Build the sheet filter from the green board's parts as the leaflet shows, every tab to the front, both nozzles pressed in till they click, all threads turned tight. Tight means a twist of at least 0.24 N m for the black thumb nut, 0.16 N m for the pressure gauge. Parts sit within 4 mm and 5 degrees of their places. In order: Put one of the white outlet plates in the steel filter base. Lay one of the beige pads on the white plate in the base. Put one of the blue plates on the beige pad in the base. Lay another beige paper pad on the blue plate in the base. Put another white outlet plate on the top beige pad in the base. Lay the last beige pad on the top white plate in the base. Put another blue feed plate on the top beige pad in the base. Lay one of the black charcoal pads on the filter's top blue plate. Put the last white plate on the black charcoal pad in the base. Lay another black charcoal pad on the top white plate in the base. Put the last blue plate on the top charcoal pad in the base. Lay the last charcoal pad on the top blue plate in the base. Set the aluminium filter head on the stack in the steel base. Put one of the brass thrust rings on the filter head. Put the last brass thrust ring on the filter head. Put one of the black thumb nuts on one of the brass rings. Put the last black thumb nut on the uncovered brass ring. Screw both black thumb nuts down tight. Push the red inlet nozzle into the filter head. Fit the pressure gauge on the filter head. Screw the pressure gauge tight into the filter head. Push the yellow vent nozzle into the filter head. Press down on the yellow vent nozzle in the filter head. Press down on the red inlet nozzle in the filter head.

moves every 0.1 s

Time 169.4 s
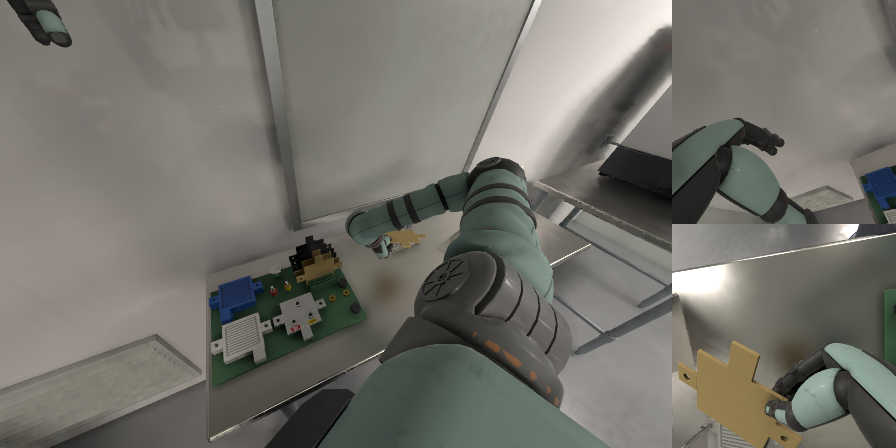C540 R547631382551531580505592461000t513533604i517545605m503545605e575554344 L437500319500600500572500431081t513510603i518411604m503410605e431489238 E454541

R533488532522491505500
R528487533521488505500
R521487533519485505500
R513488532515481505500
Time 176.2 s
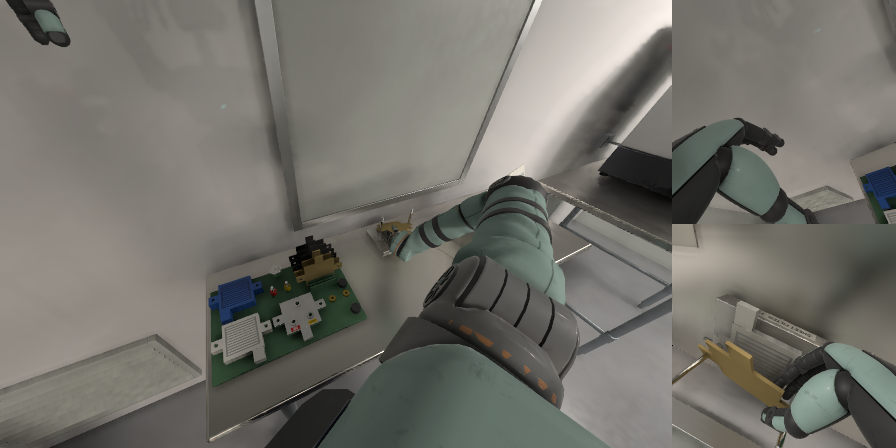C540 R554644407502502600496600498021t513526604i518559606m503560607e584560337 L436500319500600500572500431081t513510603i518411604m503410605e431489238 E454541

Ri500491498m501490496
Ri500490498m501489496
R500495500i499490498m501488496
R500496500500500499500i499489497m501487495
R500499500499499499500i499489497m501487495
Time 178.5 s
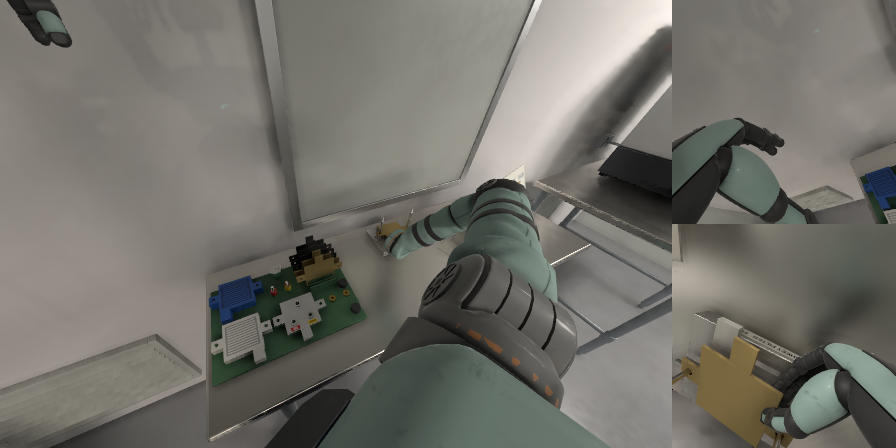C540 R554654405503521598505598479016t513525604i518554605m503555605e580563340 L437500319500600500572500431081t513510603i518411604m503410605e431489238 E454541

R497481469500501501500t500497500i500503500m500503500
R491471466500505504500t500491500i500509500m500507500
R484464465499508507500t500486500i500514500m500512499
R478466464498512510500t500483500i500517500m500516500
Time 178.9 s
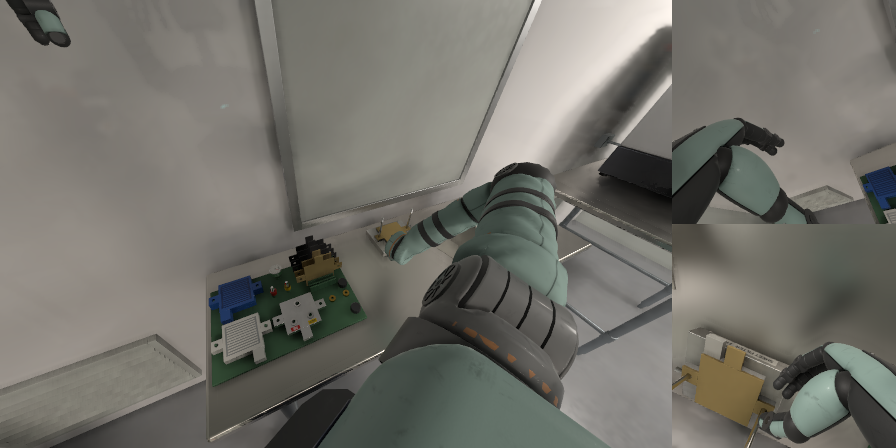C540 R551643391508522597498598478031t513518605i518561605m503562605e584552338 L436500319500600500572500431081t513510603i518411604m503410605e431489238 E454541

R472471464498515513500t500481500i500518500m500517500
R467475464498518515500t500481500i500518500m500518500
R464478464498519516500t500482498i500517498m500518499
R461482466498520517500t500482495i500517495m500518496e488508509
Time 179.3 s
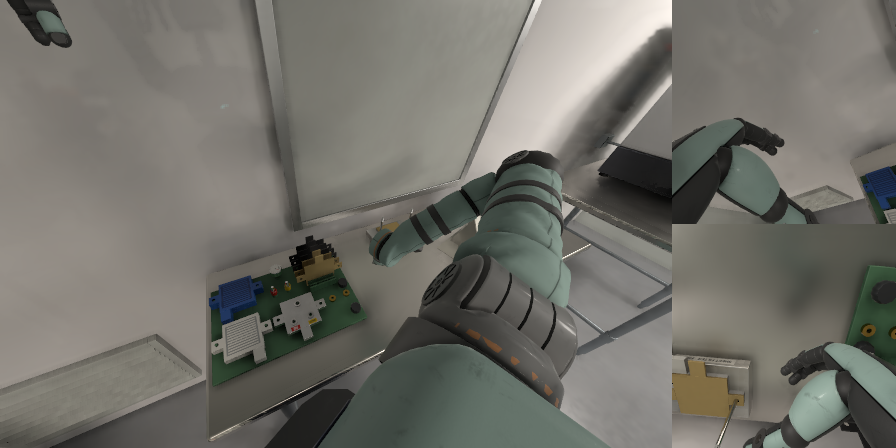C540 R538633375527529592471593479075t513496605i518584605m503583605e583549339 L436500319500600500572500431081t513510603i518411604m503410605e432489239 E454541

R458485468497522518500t500483492i500517492m500515494e485516511
R456486470497522519500t500483491i500516490m501514492e481522512
R454488472497522519500t498488493m500512493
R452490474497523519500t500493495m500508495
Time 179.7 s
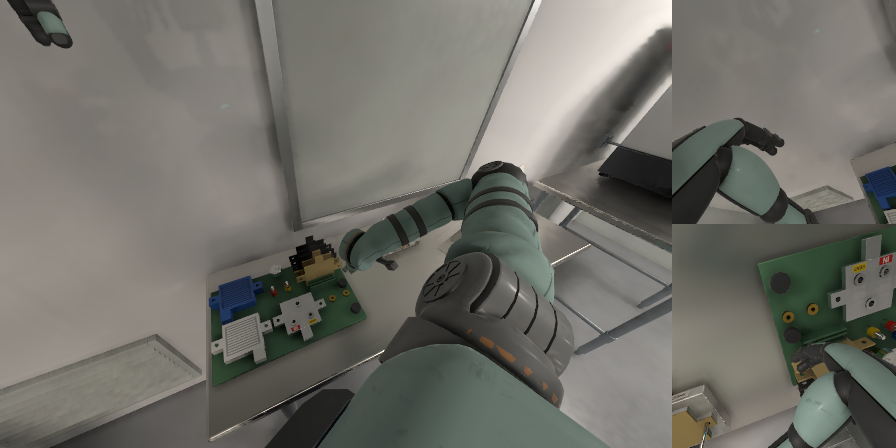C540 R519628362545544577441580489081t512476596i518603595m503602598e575558344 L437500319500600500572500431081t513510603i518411604m503410605e431489239 E454541

R452492477497523520500
R451494480497523520500
R451495482497524520500
R450497484497524520500
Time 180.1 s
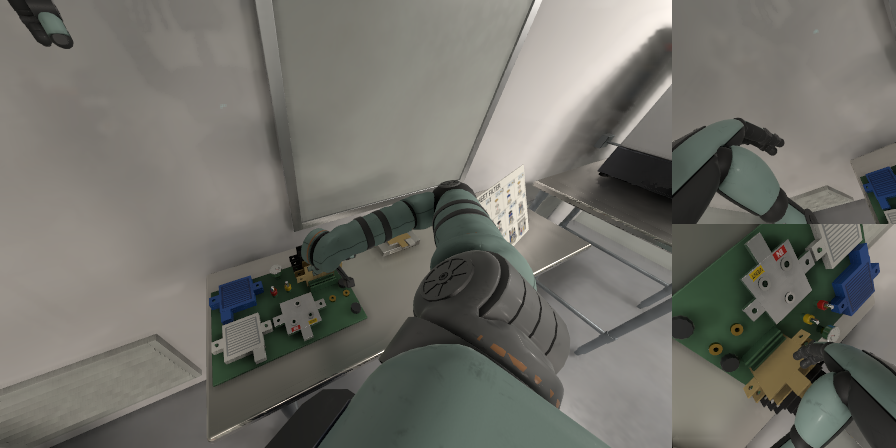C540 R498627353554562556420559512081t513473593i518605594m503605595e560571349 L437500319500600500572500431081t513510603i518411604m503410605e432489238 E454541

R450498486497523520500
R450500488497522520500
R449501491497522520500
R449503494497522520500
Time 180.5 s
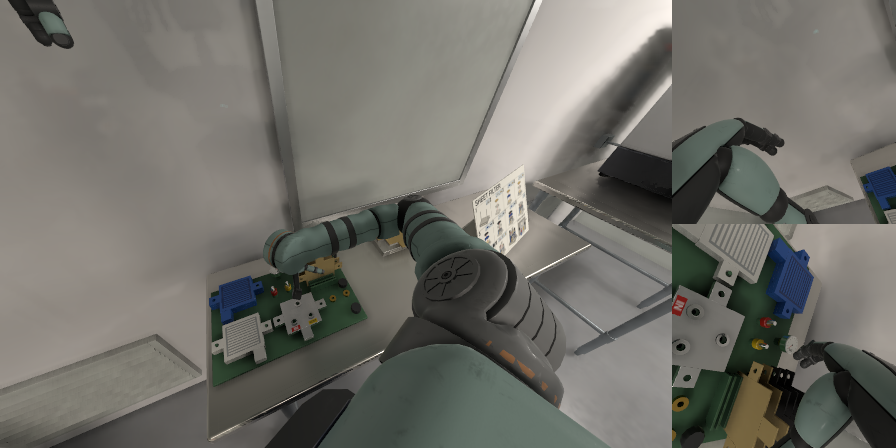C540 R476628347549580534415536539081t513473593i518605594m503606595e543580349 L437500319500600500572500431081t513510603i518411604m503410605e432489238 E454541

R450504496497522520500
R451506498497522519500
R451508500498521519500
R451511502498520519500
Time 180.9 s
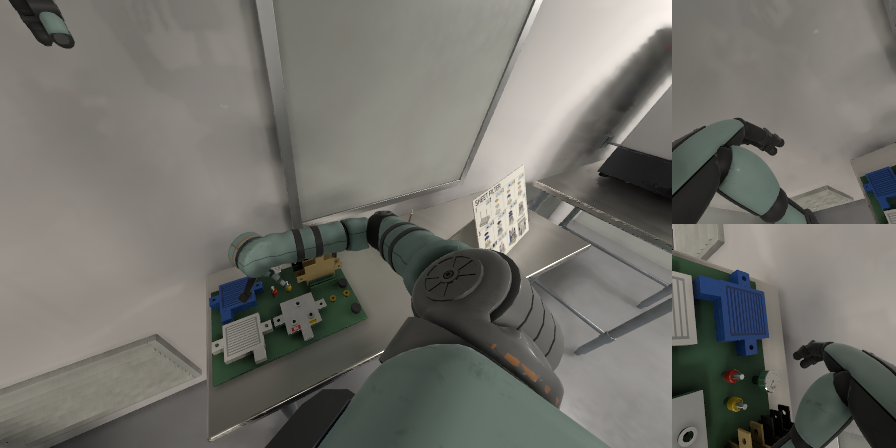C540 R453632346533593515426516565081t513473593i518605594m503606595e527588345 L437500319500600500572500431081t513510603i518411604m503410605e432489238 E454541

R452513504498520518500
R453516506498519517500
R455519507499518517500
R459525509499517516500
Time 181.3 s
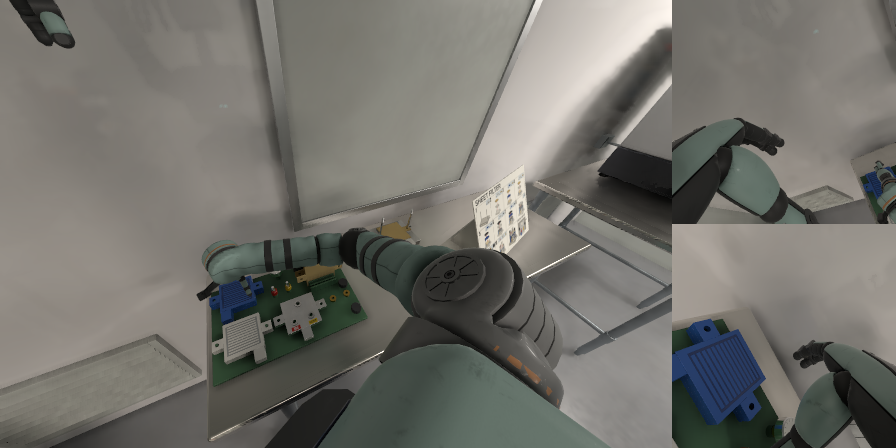C540 R431639348512599504446503584081t513473593i518605594m503606595e512594337 L437500319500600500572500431081t513510603i518411604m503410605e432489239 E454541

R465529509499514513500
R479525506500508509500
R492518503501503505500
R499509502
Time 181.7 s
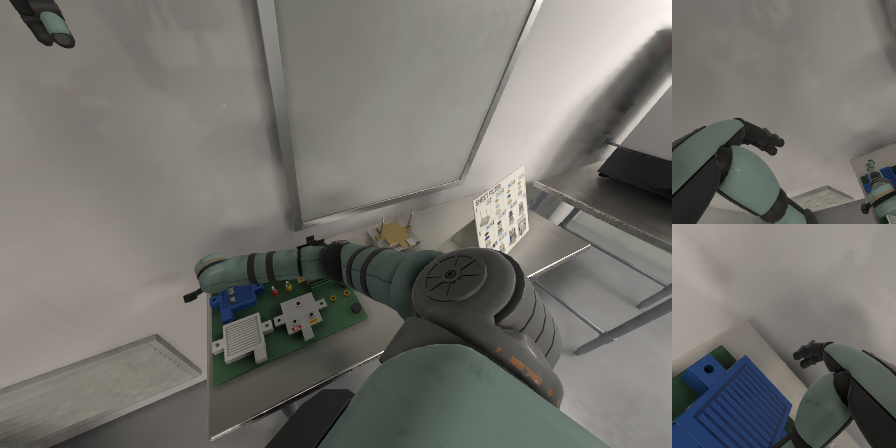C540 R420650351500600501459499591081t513473593i518605594m503606595e505597331 L437500319500600500572500431081t513510603i518411604m503410605e433489239 E454541

R501502501
hold
hold
hold
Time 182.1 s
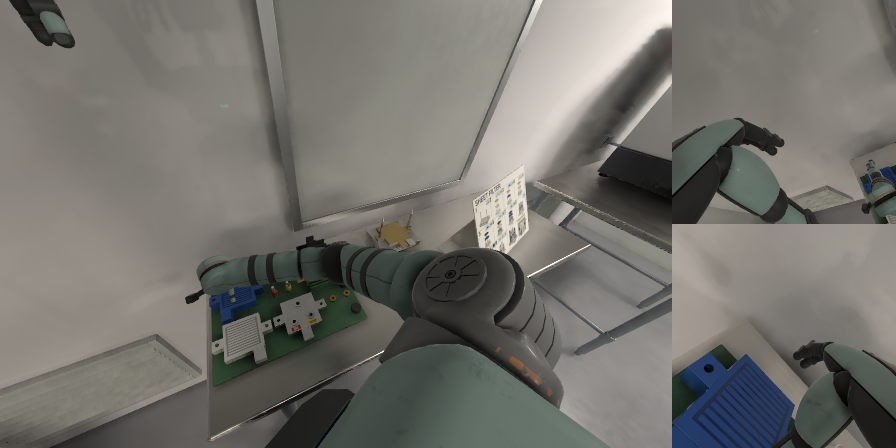C540 R420651352499600502459498591081t513473593i518605594m503606595e504597331 L437500319500600500572500431081t513510603i518411604m503410605e432489239 E454541

hold
hold
R501499500
hold
hold
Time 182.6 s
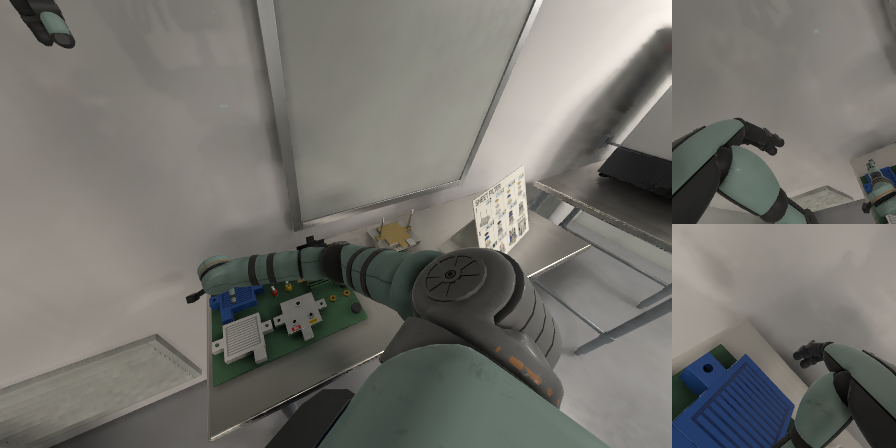C540 R420651352499600502459498591081t513473593i518605594m503606595e504597331 L437500319500600500572500431081t513510603i518411604m503410605e432489239 E454541

hold
R500503499
R500508499
R500512498e496501498
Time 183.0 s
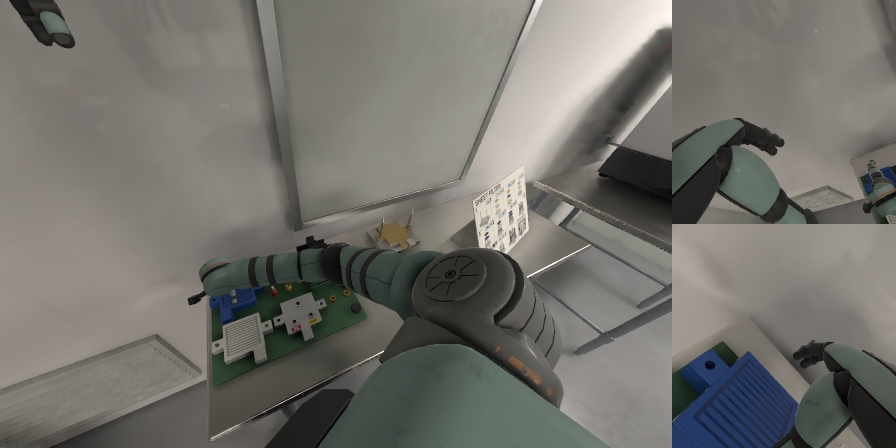C540 R420654352500600502459498591081t513473593i518605594m503606595e504598330 L437500319500600500572500431081t513510603i518411604m503410605e432489239 E454541

R500516498500501500500e496501497
R500518499500501501500
R500517499
R501512499
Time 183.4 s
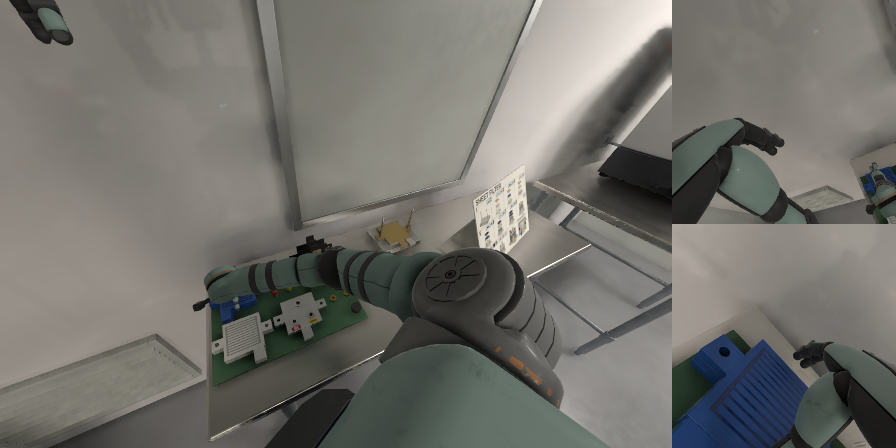C540 R420662352499600502459498591081t513473593i518605594m503606595e503598328 L437500319500600500572500431081t513510603i518411604m503410605e433489239 E454541

R501506499
R500502499
hold
hold
Rt500503502i500499501m500497502
